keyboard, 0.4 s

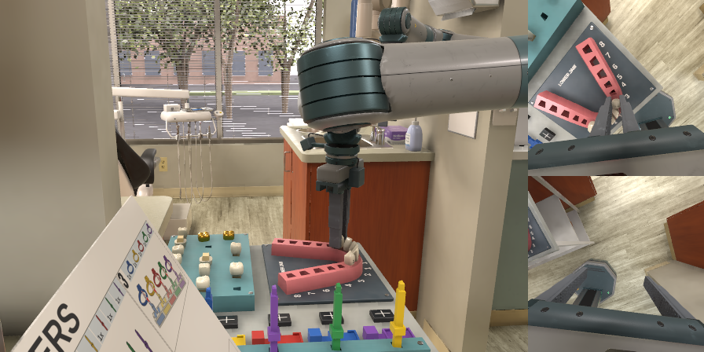R 345 146 1241, 0 100 0, 44 0 90, 128. L 156 356 874, 0 100 0, 56 0 83, 18. Base. Camera 374, 0 24 97, 100 0 0

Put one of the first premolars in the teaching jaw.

L> r5 z17
